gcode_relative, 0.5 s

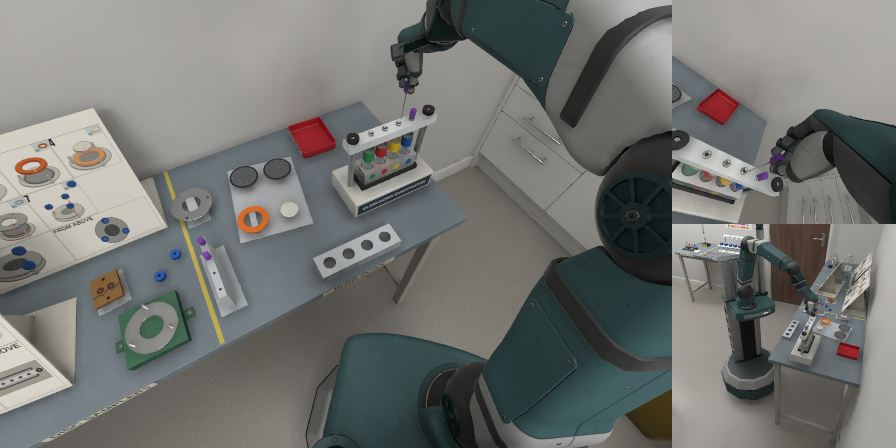R 583 188 1092, 8 -8 -99, 89 45 4, 4, tips 14 37 125, 24 56 126, 6 56 125. Base. Camera 7 190 1462, 51 13 -85, 25 -97 0

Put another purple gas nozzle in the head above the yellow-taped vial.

G91 G1 X-0.6 Y0.8 Z-13.7 A0.5 B-0.2 C-0.4 S0.0
